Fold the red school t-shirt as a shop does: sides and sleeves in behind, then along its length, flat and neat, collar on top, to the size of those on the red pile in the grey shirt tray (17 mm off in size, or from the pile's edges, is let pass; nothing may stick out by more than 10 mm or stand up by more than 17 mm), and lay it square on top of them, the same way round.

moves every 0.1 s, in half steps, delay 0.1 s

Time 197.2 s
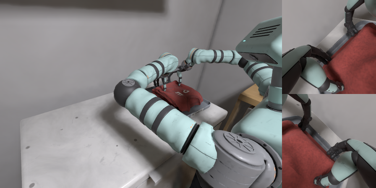C531 R556596444493598483432508573059t512504604i518575605m503575605e650552438 L533596427518598502547493412059t512496604i518425605m504425605e492558344

R502506494517500511500 L502506494517500511500
R502504494515500513500i500499500 L502504494517500511500
R501502496511500509500 L501502496511500509500
R500500500507500504500t500501500m500499500 L500502497506500505500t500499500m500501500
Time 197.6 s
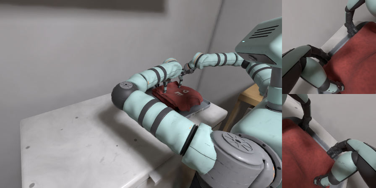C531 R556598444486599493432495573059t512504604i518575605m503575605e653553438 L533597427511599512547506412059t512496604i518425605m504425605e491560343

R497500503 L499500502
R495500503t500502500 L495498503t500498501i500501500
R495498503t500501500i500499500 L495498503
R496498505 L495498503
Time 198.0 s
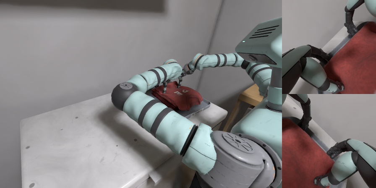C531 R555598445485599495432493573057t512504604i518574605m503574605e653554438 L532598427510599514547508412058t513496604i518426605m504426605e491560343

R496496505t500505500i500497500m500498499 L496498505t500494500i500503500m500502500
R496496505t500501500i500499500m500499500 L496498505502500501500t500500499i500501500
Rt500501500m500499500 Lt500497500i500504500
R498498499 L498498499t500501500i500499500
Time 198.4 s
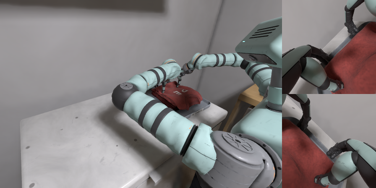C531 R554598447485599495432493573054t513506604i518572605m503573605e652554438 L531598429509599514546508412054t513494604i518428605m504427605e491561343

Li500499500
hold
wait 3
R498498499502500501500t500503500i500498500m500499500 L499496502i500501500
R499498502502500504500t500508500i500495500m500498500 L497496503t500494500i500504500m500502500
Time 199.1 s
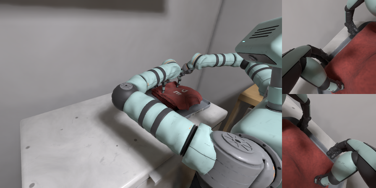C531 R554598447485599495432493573055t513506604i518573605m503573605e652554438 L531598429509599514547508412055t513495605i518427605m504427605e491561343

R497498503t500502500i500499500m500499500 L496498505t500499500i500502500
R496496505502500501500t500509500i500495500m500496500 L496498505502500501500t500496500i500505500m500505500
R495496503t500502500i500498500m500498500 L493498505t500496500
R495496503t500505500i500495500m500495500 L493496505i500505500m500505500
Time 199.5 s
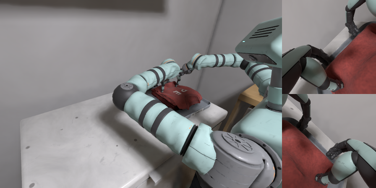C531 R553598448483598496432491572044t513512604i518568605m503570605e652555438 L530598431509599514546509412048t513492605i518432605m504431605e491561344

R495496506t500501500i500499500m500499500 L495496503t500496500m500504500
R496496505t500508499i500495499m500497499 L495498503t499496500
R499498502t500501500i500499500m500498500 Lt500498500i500502500m499500500
Rt500505500i500496500m500497500 Lt500491499i500506499m500502500
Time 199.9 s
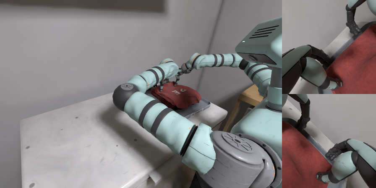C531 R553598449483598496432491572038t513515604i518564605m503567605e651555438 L529598432509599514546509412041t513489605i518435605m504435605e492562344

Rt501512498i500491499m500495499 L500496497t500498500i500501500m500500501
Rt500499500i500501500m500499500 Lt500495499i500503500m500502500
Rt499496500 Lt499501500i500497500m500499500
Rt499493501i500504501m500499501 Li500498500
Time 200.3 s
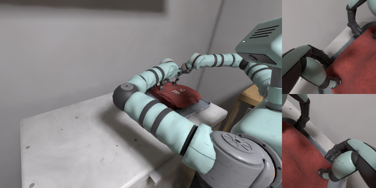C531 R553598449483598496432491572031t513519604i518561605m503564605e651555438 L529598432509599515546509412036t513485604i518438605m503436605e492562344

R498492499495500496500t499493500i500503500m500501500 L500492500497502497500t499502500i500497500
R499486502488498490500t500495500i500501500 L499486502489502491500
R499482502483498486500t500493500i500504500m500504500 L498484499482500487500t500504500i500496500m500497500
R498480499479500485500t501500500i500501500m500501500 L500480497479500485500t500501500i500499500m500499500
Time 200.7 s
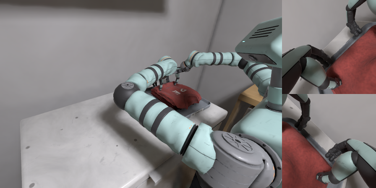C531 R553597450488599490431499572041t512512604i518565605m503565605e650554438 L529597432513599509546502411040t512487604i518435605m503435605e492561345

R502482494482500487500t500496500i500506500m500506500 L505480494483500486500t500505500i500494500m500494500
R506486487491500492500t500501500i500501500m500502500 L508486488491500492500t501500500i500499500m500498500
R509492484501500498500t500495500i500506500m500506500 L510492485500500500500t500505500i500494500m500495500
R510498485506500505500t500498500i500501500m500503500 L510500485506500505500t500503500i500499500m500498500
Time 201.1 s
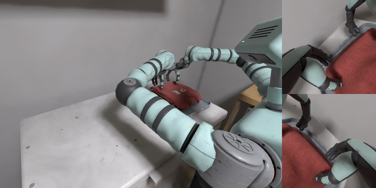C531 R553594448496598480431512572047t513509604i518569605m503569605e647552438 L530594431521598499546489412047t513490604i518431605m503431605e494558346

R508506488509500508500t500495500i500506500m500505500 L509508489509500508500t500506500i500495500m500495500
R505512491513500509500t500498500i500501500m500501500 L506512492513500509500t500503500i500499500m500498500
R502514494515500510500t500495500i500505500m500505500 L502512494515500510500t500505500i500495500m500495500
R501510496515500510500t500499500i499500500m500500501 L501512496515500510500t500501500i500499500m501500500
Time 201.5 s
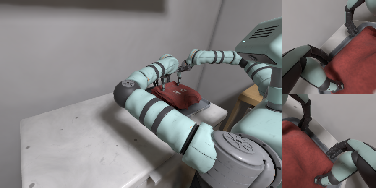C531 R555596446490599488431501572055t512505604i518573605m503573605e650552438 L531596429515599507546499411055t513495604i518427605m503427605e492559344

R501506496512500510500t500498500i500503500m500503500 L501506496513500509500t500502500i500497500m500497500
R500502497509500508500t500501500i500499500m500499500 L500502497508500506500t500499500i499500500m500501500
R497500500i501500500 L498500499505500504500
R497498503502500501500i500500499m500499500 L496500502t500499500i500501500m500501500
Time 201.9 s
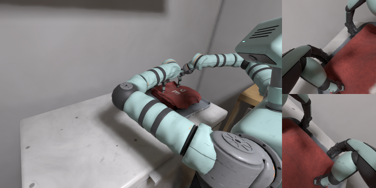C531 R555598447483599496431491572059t513504604i518575605m503575605e653555438 L531598429509599515546509412059t513496605i518425605m504425605e491561343

R496498505502500501500t500503500i500499500 L495498503502500501500t500497500i500502500m500501500
R496498505t500509500i499495500m500497500 L495498503t500489500i500507500m500503500
R496496505t500503500i500496500 L495498503t500499500i500501500m500501500
R498496506t500505500i500496500 L492496503t500492500i500506500m500504500
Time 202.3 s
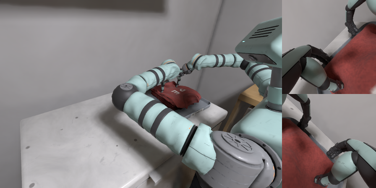C531 R554598448483598497431490572052t513508604i518572605m503573605e652555438 L530598430508598516546510412051t513492605i517429605m504427605e491561343

R496496507t501511499i500492499m500495499 L492496503t500499500i500502500
R496496507t500501500i500498500m500499500 L492498503t500496500i500503500m500501500
R496498505502500501500t500507500i500495500m500497500 L495498503502500501500t500489499i500507500m500504500
R496498505t499498500i500501500m500497500 L495496503t500499500i500501500m500501500
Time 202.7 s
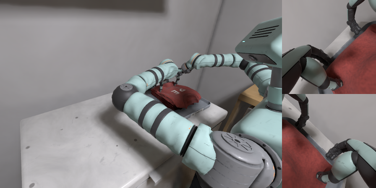C531 R553598450483598497431490572043t513513604i518566605m503570605e652556438 L528598432508598516546511412044t513488605i517433605m504430605e491562344

Rm500497500 L496496502t500491498i500507499m500505499
R500496500 Lt499504500i500498500m500502500
Rt500498500 Lt499504500
Lt499506501
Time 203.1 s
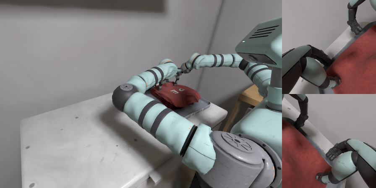C531 R552598451482598497431490572043t513511604i518567605m503567605e652556438 L528598433507598516546511412040t513486604i517435605m504433605e491562344

Lt499504500
hold
R500498497502500501500 L500498497502500501500
R501500496506500502500t499501500 L501500496506500502500t500501500
R503502497507500504500 L501502496507500504500
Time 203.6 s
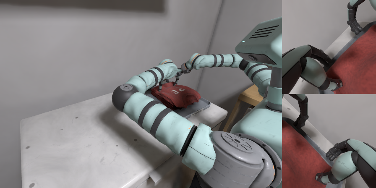C531 R552598451482598498431488572044t513511604i518567605m503567605e652556438 L528598433507598517546512412044t512490604i517434605m504433605e491562344

R503500497508500506500 L501500496508500506500t500500501
R500500497508500506500t500501500 L500500497506500505500t500499500i500501500
R499500502t500506500i500497500m500498500 L498500499505500504500t500493500i500504500m500502500
R497498503504500501500t500503500m500497500 L496500502t500497500i500503500m500503500
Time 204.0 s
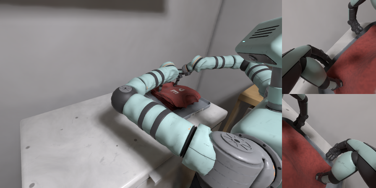C531 R552599451478597504432482571042t513512604i518566605m503566605e653557438 L527599433503597522545519413042t513488605i517435605m504434605e490563343

R497498503t500506500m500498500 L494498500502500501500t500496500i500503500m500502500
R497498503503500503500t499500500i500500501 L494498500504500501500t499500500i500501500
R498498506t499501500 L496498502t500498500i500502500m500501500
Rt500509498i500494499m500496499 L496498502502500501500t500489498i500507499m500504499
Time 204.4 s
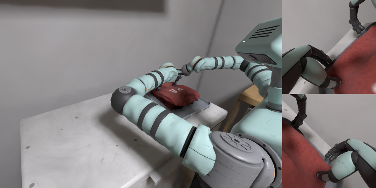C531 R552599452477597506432480571037t514515604i518565605m503564605e653558438 L526599433502597524545521413037t513486605i517437605m504436605e490564343

R499498502t499503500i500497500m500497500 Lt499497500i500501500m500503500
Rt500508499i500494499 Lt500492499i500505499m500503500
Rt499498501i500501501m500501501 Lt499502500i500497500m500500501
R500496497i500501500m500500501 Lt499502500
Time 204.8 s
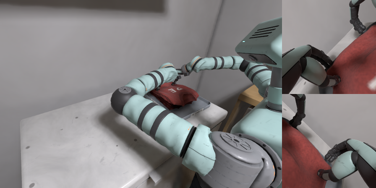C531 R552599453477597506432480571028t513520604i518560605m503562605e653558438 L526599434502597524545521413028t514480604i517441605m504439605e490564343

Rt499496500
Rt499497500m500499500 Lt499502501
hold
Lt499501500
Rt499501500i500498500m500498499 Lt499499500i500501501m500501500
R500496500502500501500t500505500 L499496502
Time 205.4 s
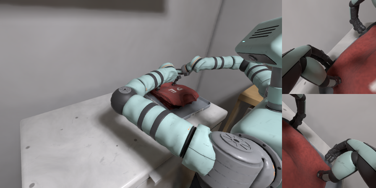C531 R552599453477597506432480571032t513516604i518562605m503561606e653558438 L526599434502597524545521413033t513484605i517438605m504438606e490564343

R499496502503500503500t500502500i500499500m500497500 L497496503502500501500t499497500i500502500m500502500
R499498502503500503500t500503500i500498500m500499500e497500500 L497498500503500503500t500495499i500502499m500502499
R497498503503500503500t500510498i500493499m500496499e494500500 L497498500t500497500i500502500m500502500
R497496503503500503500t500501500i500499500m499500500 L497498500t500496499i500504499m500502499
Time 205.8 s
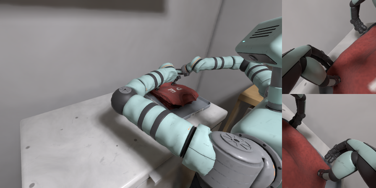C531 R551599454475597507433477570027t513520604i518559605m504559605e653558438 L525599434501597525545522413028t513481605i517440605m504440605e490564343

R497498503t500507498i500496499m500497499 L496498502t500492498i500507499m500503499
R499492502498502499500t499498501i500501501m500500501 L496492502498500499500t500487497i500509498m500504499
R498486499492502494500t500504500i500497500m500499500 L498484499492500494500t500491498i500505499
R497478500485500487500t501510498i500493499m500497500 L498478499486500488500t500497500
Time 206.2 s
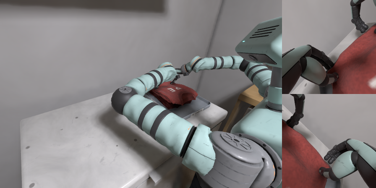C531 R551598455476597506433480571020t513524604i518556605m503557605e652557438 L525598435503597523545519413012t513471602i517449604m504444604e491563343

R496474502477500483500t500497500i500502500m500501500 L496474502480500486500
R497472500476500482500 L496470502477500483500t500504501i500498501m500499500
R498470499477500483500i500506501 L500468500479500485500t500507501i500495501m500497501
R500470494483500489500t499490501i500508501m500507501 L505472497486500488500t499514501i500488501m500491501
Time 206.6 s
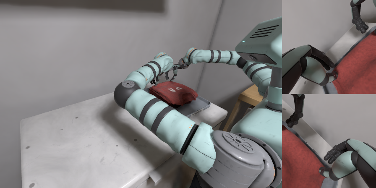C531 R551593455488599491432498573021t513523604i518557605m503557605e648553438 L524593435513599509546502411014t513473603i517448604m504445604e493560345

R503472487492498494500t500487500i500512500m500512500 L509474492492500494500t499518501i500483501m500486501
R506468481494500495500t500488500i500512500m500512500 L513468488494500495500
R509462477492500494500 L517462486492500494500m500492500
R512458471490500494500 L518458482490500494500
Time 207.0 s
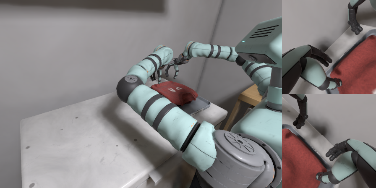C531 R551587452493598483432508573045t513511604i518569605m503569605e645549437 L527587434519598502546493412045t512489604i517431605m504431605e495555346

R513458466490500494500 L522458477488500492500
R514460465492500494500 L525458474491500492500
R516462463494500495500 L525460471494500495500
R518464463494500495500 L524464468494500498500
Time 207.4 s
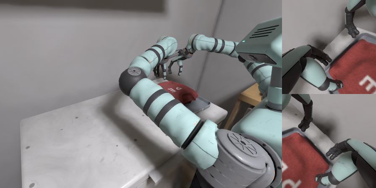C531 R555579445498597476432516572050t513509604i518571605m503571605e646544436 L532578429524597495545484412049t512492604i517430605m504429605e497549346

R522466461495500496500 L527466465494500498500
R525466461495500496500 L528466464495500496500
R527466460494500495500 L528468461495500496500
R529470459494500495500 L527470460495500496500
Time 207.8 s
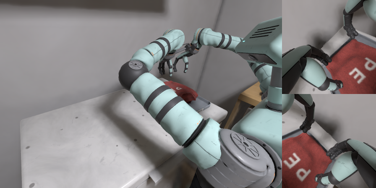C531 R561571436501596472433521571050t513509604i518571605m503571605e650538434 L539571421526596491545479413049t512492604i517430605m504429605e497541343

R532472459495500496500 L526472457494500495500
R531476461495500496500 L526476457
R530480465495500496500 L525480461495500496500
R523484473 L519486469
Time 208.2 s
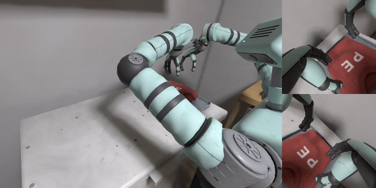C531 R567567429503595469434525571050t513509604i518571605m503571605e653536432 L544566413529595488545476414049t512492604i517430605m504429605e497537341

R514488480497498497500 L512490476
R508494488 L506494487498500499500
R503496497500500500500
hold
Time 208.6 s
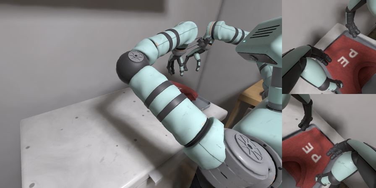C531 R570565425505595468433527570050t513509604i518571605m503571605e656534431 L546565409530595487545474414049t512492604i517430605m504429605e496535339

hold
B499500500
B491500500
L501496496 B476500500
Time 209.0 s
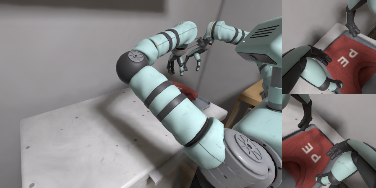C531 R570565426504595468434527570050t513509604i518571605m503571605e656534431 L546565409530594487544474414049t512492604i517430605m504429605e496535339

B461500500
R510488482 B452500500
B450500501
B455500501
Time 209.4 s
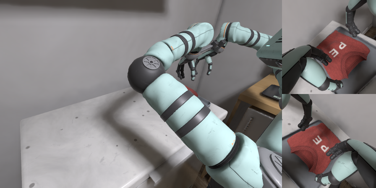C531 R581564410504595468433526570050t513509604i518571605m503571605e666534418 L558564394530595487545474414049t512492604i517430605m504429605e506534326

B467500500
B483500500
hold
hold
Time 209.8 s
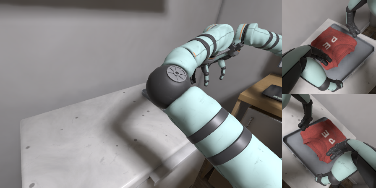C531 R588565401504595468433527570050t513509604i518571605m503571605e673535407 L564565385530594487545474414049t512492604i517430605m504429605e514535315

hold
hold
hold
hold
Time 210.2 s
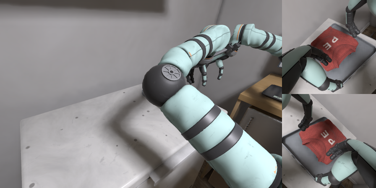C531 R587565402504595468433527570050t513509604i518571605m503571605e674534407 L564565385530594487545474414049t512492604i517430605m504429605e514534315

hold
hold
hold
hold
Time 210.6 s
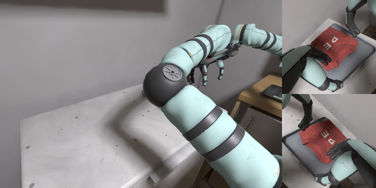C531 R587565402504595468433527570050t513509604i518571605m503571605e674534407 L564565385530594487545474414049t512492604i517430605m504429605e514535315

Lt507497501i501495500m500499500
Lt531481498i501484498m500488501
Lt545460486i503462487m500469498
Lt539443470i504461482m500451486
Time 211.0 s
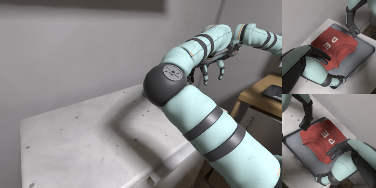C531 R587565401504595468433527570050t513509604i518571605m503571605e674534407 L564565385530594487545474414050t530484605i518420605m504423606e514534315

Lt510438461i503471483m500460484
Lt490454469i502486489m500477486
Lt484475484i501493493m500491492
Lt492493495i501494494m500494495
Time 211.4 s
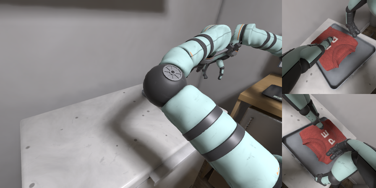C531 R587565401504595468433527570050t513509604i518571605m503571605e674534407 L564565385530594487545474414025t555418565i522384586m503378591e514535315

Lt495497499
Rt507503501i500505500m500501500 Lm500497497
Rt530520498i501516498m500512501 Li500499499m500498498
Rt545540486i503533490m500531498 Li500501500
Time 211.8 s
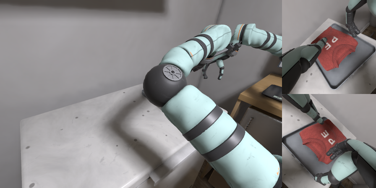C531 R587565401504595468433527570050t517510605i518573606m503571605e674534407 L564565385530594487545474414025t548413563i522379581m503372587e514535315

Rt539556470i504540480m500549487
Rt510561461i503531481m501540484
Rt490546469
Rt485526482i501508493m500509492 Li500499500
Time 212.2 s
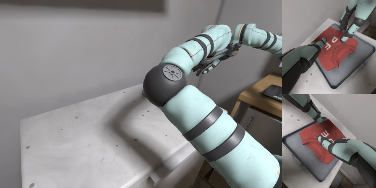C531 R587565401504595468433527570034t562571573i521615587m503620594e674534407 L564565385530594487545474414025t547413563i522380581m503371586e514535315

Rt490509495i501504495m500506494
Rt495503499m500505496
R501500498502500501500t497501500i500502497m500504496 L500500497502500501500
R501504498504500501500i500502497m500502498 L498504496503500503500i500499499
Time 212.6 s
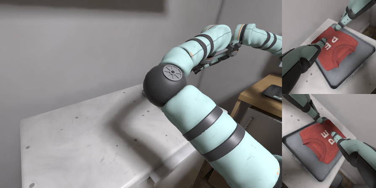C531 R587565401504595468433526570024t548587563i522619584m504628587e674534407 L564565385530595487545474414025t547413563i522379581m503371586e514535315

R500510500509500502500i500502497 L497510497505498507500
R502516501510502503500 L497516497506498508500
R503520503512502505500 L495522496508498512500
R503524503515502505500 L493526496510498513500
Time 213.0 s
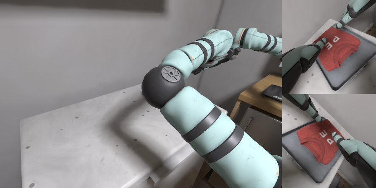C531 R588569402502597474433521572024t547587562i522619584m504629586e675535407 L563569385525596491547480414026t547413563i523378580m503371586e513535314

R503526503516502506500 L494526498510498513500
R502526504516500506500 L495526496510498513500
R503528505516500506500 L495528496511496515500
R503528505516502506500 L493528496511496515500
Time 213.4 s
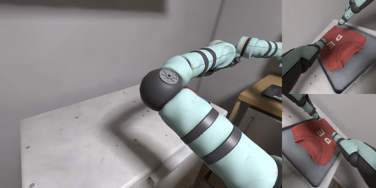C531 R588575404498599486433509574024t547587562i522619584m504629586e678538408 L561575385515599499550491414026t547413563i523378580m503371586e512537314

R503526503516502506500 L493526496510498513500
R503526503517502504500 L494526498510498513500
R502528504517502504500 L495528496510498513500
R502526504516502506500 L495528496510498513500
